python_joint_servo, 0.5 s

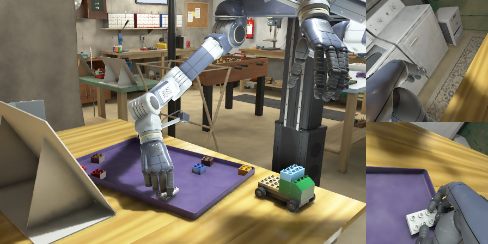R joints -8 59 -55 38 72 -58 -39, 562 124 991, -11 3 -99, 34 94 -1, 15, tips 17 25 107, 17 67 108, 6 44 70, -10 40 62, -21 39 56. L joints 82 97 -64 116 69 -108 96, 406 402 1299, 15 -7 -99, -39 -92 1, 96, tips 15 12 123, 21 -106 124, 4 -106 125, -13 -107 122, -28 -104 102. Torso joints 751. Base. Camera 1008 854 1426, -54 -80 -27, -83 56 1
right.servo_j([-0.135, 1.029, -0.959, 0.668, 1.263, -1.005, -0.679])
right.gripper.move(0.015)
right.move_thumb(0.017, 0.025, 0.107)
right.move_index(0.017, 0.067, 0.108)
right.move_middle(0.006, 0.044, 0.070)
right.move_ring(-0.010, 0.040, 0.062)
right.move_little(-0.021, 0.039, 0.056)
left.servo_j([1.428, 1.695, -1.110, 2.019, 1.202, -1.883, 1.668])
left.gripper.move(0.096)
left.move_thumb(0.015, 0.012, 0.123)
left.move_index(0.021, -0.106, 0.124)
left.move_middle(0.004, -0.106, 0.125)
left.move_ring(-0.013, -0.107, 0.122)
left.move_little(-0.028, -0.104, 0.102)
torso.move(0.751)
base.move(0.000, 0.000, 0.000)

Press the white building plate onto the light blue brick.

right.servo_j([-0.106, 0.979, -1.032, 0.995, 1.076, -1.035, -0.282])
right.gripper.move(0.000)
right.move_thumb(0.017, 0.028, 0.106)
right.move_index(0.018, 0.063, 0.107)
right.move_middle(0.006, 0.044, 0.067)
right.move_ring(-0.010, 0.041, 0.059)
right.move_little(-0.021, 0.040, 0.054)
